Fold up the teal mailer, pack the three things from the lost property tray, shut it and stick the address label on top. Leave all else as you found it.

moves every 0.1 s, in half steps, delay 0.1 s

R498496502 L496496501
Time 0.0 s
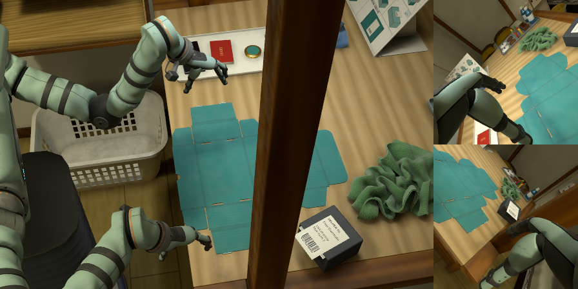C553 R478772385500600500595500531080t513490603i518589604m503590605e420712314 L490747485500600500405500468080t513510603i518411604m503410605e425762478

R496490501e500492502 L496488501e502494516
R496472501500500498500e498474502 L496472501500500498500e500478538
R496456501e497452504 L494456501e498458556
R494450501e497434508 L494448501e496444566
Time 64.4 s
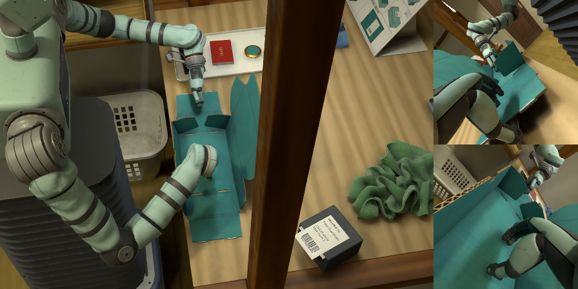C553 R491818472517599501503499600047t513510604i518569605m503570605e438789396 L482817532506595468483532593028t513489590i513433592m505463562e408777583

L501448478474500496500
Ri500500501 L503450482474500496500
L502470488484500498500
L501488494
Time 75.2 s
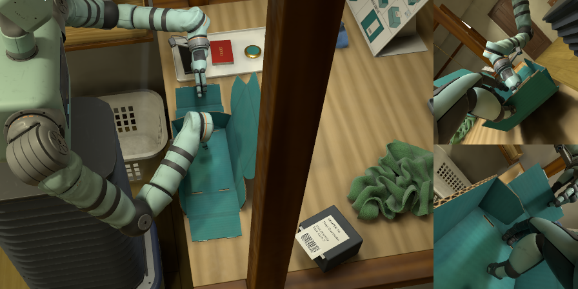C553 R488818499517599501499499600046t513510604i518569605m503570605e446787415 L485796529506590458486543589016t513465604i521420607m503453605e412772587

Rt505504500 Li499508501
Li499508500m501505498
Rt505504501i501504501 Li499508500
hold
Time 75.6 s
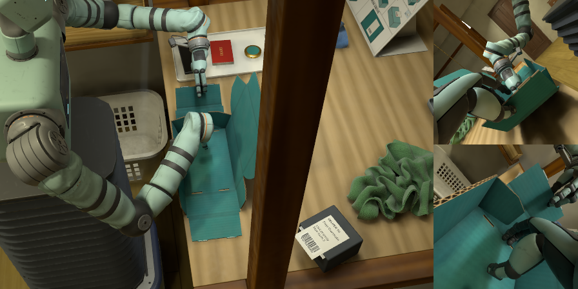C553 R488818499517599502498498600046t513510604i518569605m503570605e446787415 L485796529506590458486543589011t513466604i520430608m503453605e412772587

Rt505503501i501505500
hold
R498514500
R498506498i501506500
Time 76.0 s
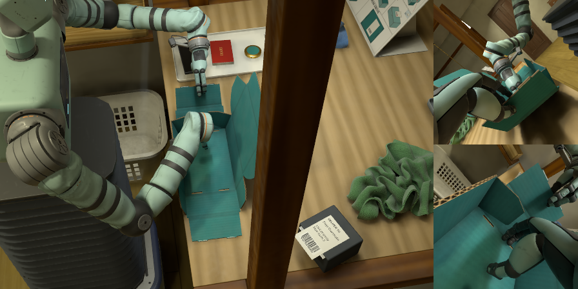C553 R488818499517599502499499600046t513510604i518569605m503570605e446787415 L485796529506590458486543589008t513465604i519435608m504453605e412772587

R499496496
R499486496t504501500
R499480494t502500500i500498500 L498498502
R497484495t497497500i499496500 L496498512
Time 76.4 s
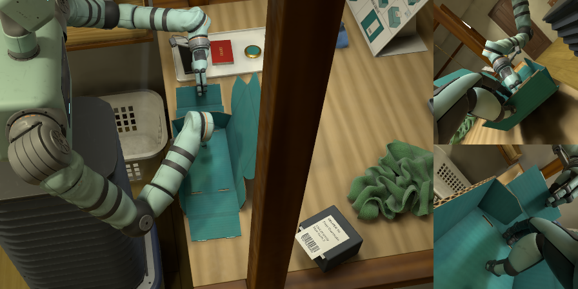C553 R489816499516599502499498600047t517512605i519574605m503570605e446787414 L486796529506590457486543589008t513466604i519435608m504453605e412772587

R496492497t496497500i499496500 L494498523
L492498537
L491496547
L490496553
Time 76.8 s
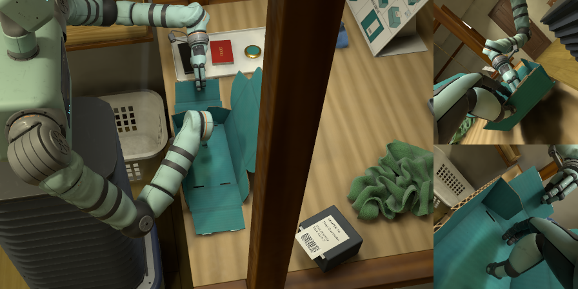C553 R488815498516599502499498600048t514510605i518570605m503570605e446787414 L485796536506590457486543589008t513465604i519435608m504454605e411771588

L489498555
L490498555
L490498553
L491496545
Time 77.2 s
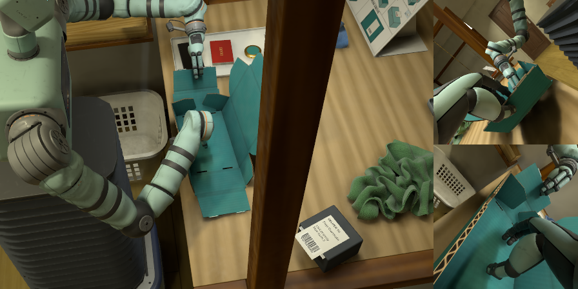C553 R488815499516599502499498600048t513509605i518570605m503570605e446787414 L483796548506590457486543589008t513465603i519435608m504454605e407767592

L492496537
L494498525
L496498516
L497496506
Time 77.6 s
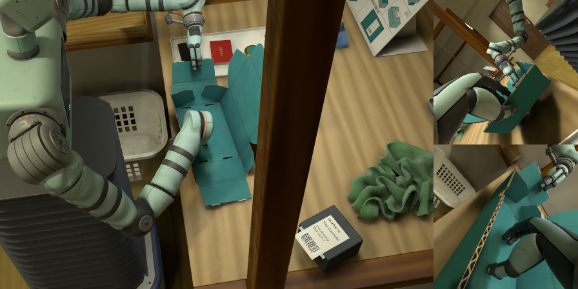C553 R488815499516599502499498600048t513509605i518570605m503570605e446787414 L481796556506590457486543589008t514465603i519435608m504454605e406765594

hold
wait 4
R501498496 L496496497
hold
hold
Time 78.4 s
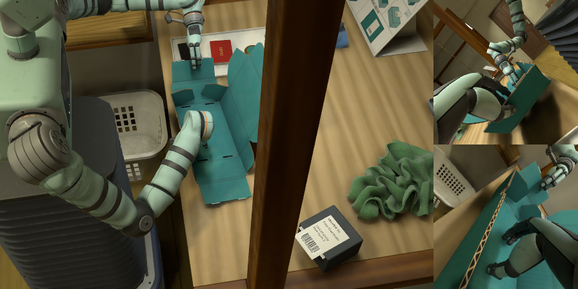C553 R488815498516599502499498600048t513509605i518570605m503570605e446787414 L481796557506590457486543589008t514465603i519435608m504454605e406765595

Lt499500500i499512499m500501500
Lt499504501i498520497m500499500
hold
Li499513498
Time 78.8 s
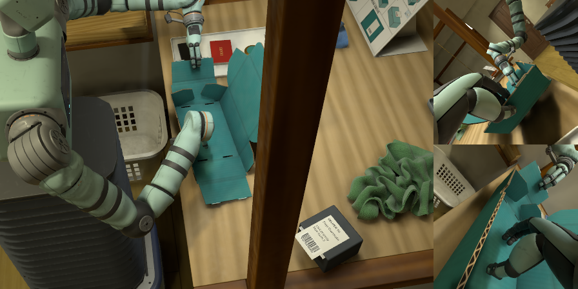C553 R489815498516599502499498600048t513509605i518570605m503570605e447787414 L481796557506590457486543589003t513467604i518449607m504453605e406765595

Lt500498500i500505499m500501500
Lt501488495i499507496m500504498
Lt503479491i499511494m500507497
Lt503477489i499513493m500507496
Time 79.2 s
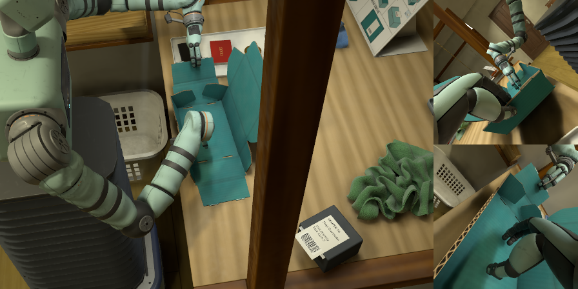C553 R489815498516599502499498600048t513509605i518570605m503570605e447787414 L481796557506590457486543589000t513467604i517455605m504455604e406765595

Lt502480490i499514493
Lt502480491
hold
L498498498500502500500
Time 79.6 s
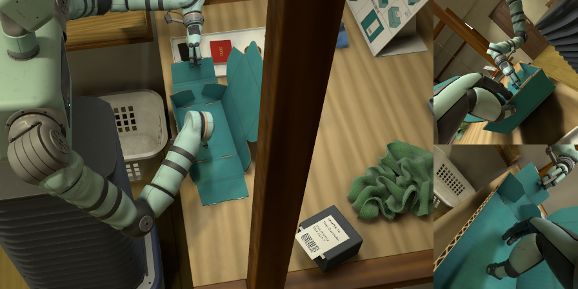C553 R489815498516599502499498600048t513509605i518570605m503570605e447787414 L481796557506590457486543589000t514466604i522456604m503456604e406765595

L498498498500504500500
hold
L498496498500504500500
hold
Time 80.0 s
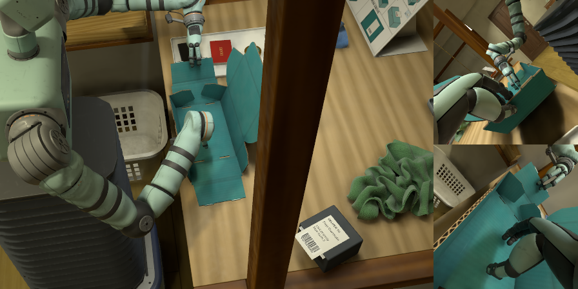C553 R489815498516599502499498600048t513509605i518570605m503570605e447787414 L481796557505590457487543589000t514467604i522457604m503456604e406765595

L498496498500504498500
hold
hold
Lt501479490i494514493m501505498
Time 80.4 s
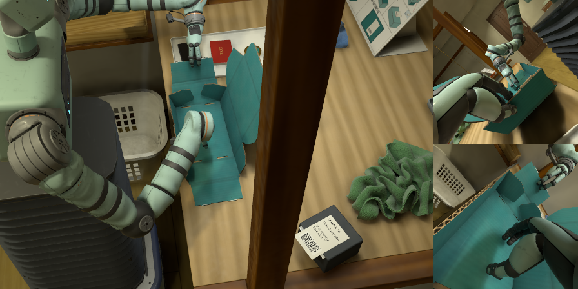C553 R489815498516599502499498600048t513509605i518570605m503570605e447787414 L481796557505590457489543589000t515467604i522457604m503456604e407764595

hold
hold
R502500502500498498500 Lt500489496i498507497m500503499
R507504507501496496500 Lt501500500i501501500m499500500
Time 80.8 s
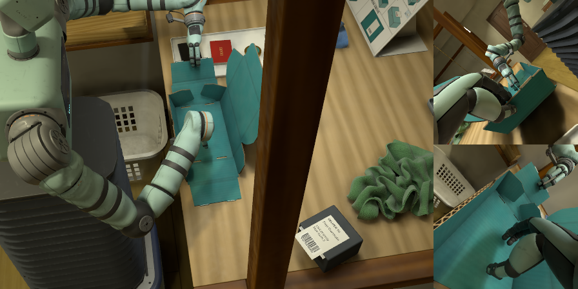C553 R489815499517599502498498600048t513509605i518570605m503570605e447787414 L481796557505590457489543590000t514466604i520456605m504456604e407764595

R505510505 Lt500501500i502499500m500499500
R500512500 Lt500502500i502499500m500498500
R498514500 Lt500502499i501498499m500498499
R498514498 L498494498t500502500i501497500m499497500
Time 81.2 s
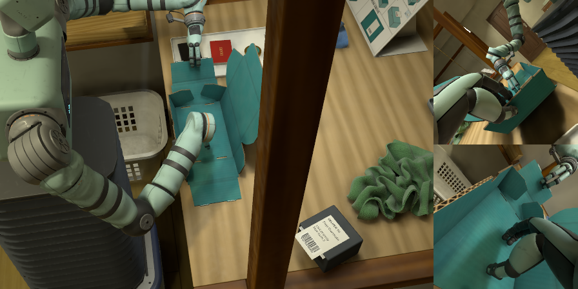C553 R490818500518598503497498600048t513509605i518570605m503570605e447787415 L481796557505590457490543590002t514469604i522454605m504454604e407764595

L497482504t499507500i499492500m499493500
R503514496 L500470512m500493501
L500464514t499505501i497494501
Ri501499500 L498466514m500497501
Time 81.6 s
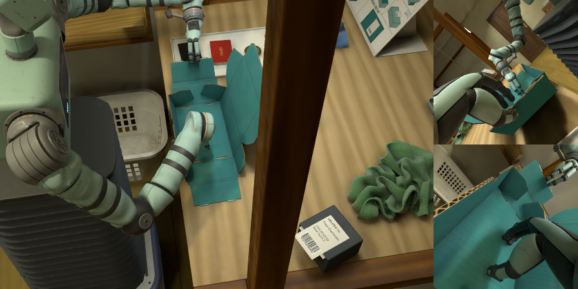C553 R489818500518598502497498600049t512508604i517570605m503570605e447787415 L480792558505590457490543590014t514475604i521448605m503448604e407763596

L488478512500496488500i497499500
Rt502502500 L480492513500492474500t499500500i498500500
L474502514501492470500
L473510516500492472500
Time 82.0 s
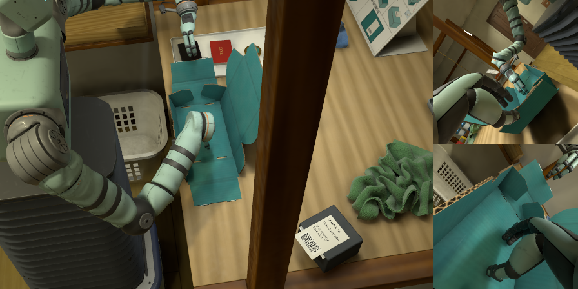C553 R490818500518598502497498600050t512507604i518570605m503570605e447787415 L478789562518589458492544589017t513476605i518446605m503446605e401762598

L481528519499494480500
Rt502503501i500499501 L489542521500496488500
Ri500499501 L494530513
L498510502
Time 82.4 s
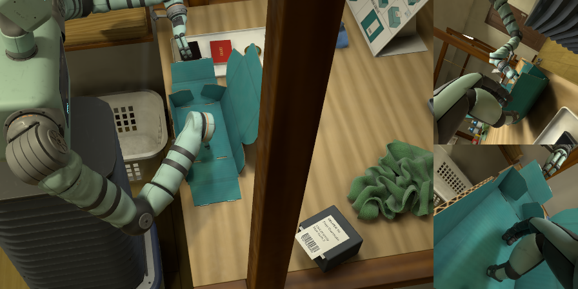C553 R489818500518598503497498600049t512508604i518570605m503570605e447787415 L474796566532585459494545589017t513476605i518446605m503446605e391768595

R501514494t503504500
Rt503504500
hold
hold
Ri500499500 L502496500
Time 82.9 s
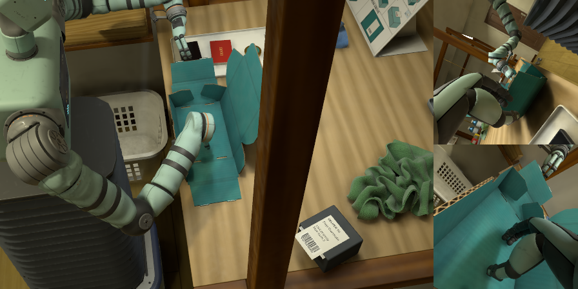C553 R489818500518598503497498600049t512508604i518570606m503570605e447787415 L474796566532585459494545589017t513476605i518446605m503446605e391768595

hold
L502498498
Rt504504501
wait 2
L520498503500494514500t500494500i500505500m500505500
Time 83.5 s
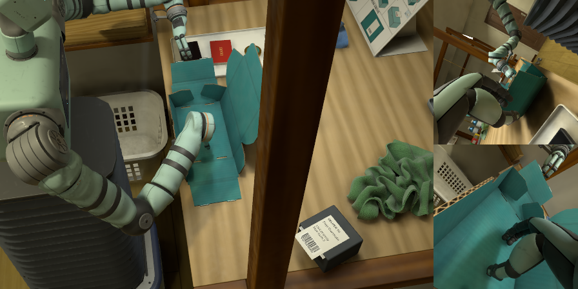C553 R489818500518598502497498600049t512508605i518570606m503570605e447787415 L474796566532585459494545589017t513476605i518446605m503446605e391768595

Rt504505500 L541500510498488528500
Ri500498500 L549500512497484532500t500494500i500506500m500505500
L549500510499484532500t500494500i500506500m500505500
Ri500498499 L548500505499484532500t500495500i500506500m500505500
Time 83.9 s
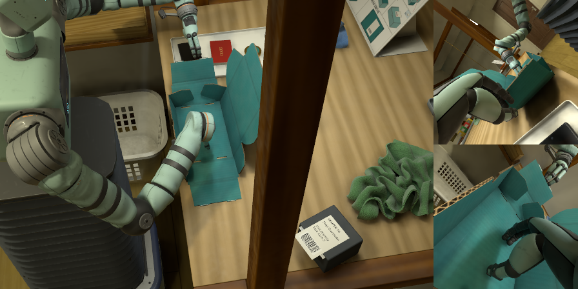C553 R489818500518598502497498600049t512509605i518570606m503570605e447787415 L483797569516590460475543587005t513470605i518452606m503452605e403764596

Rt505505499 L546504503499482532500t500495500i500506500m500505500
L547508497497482532500m500501500
Rt505505500 L548510489497482532500t501488496i499509497m500504498
L547514481497480530500t503474487i498518491m501509495
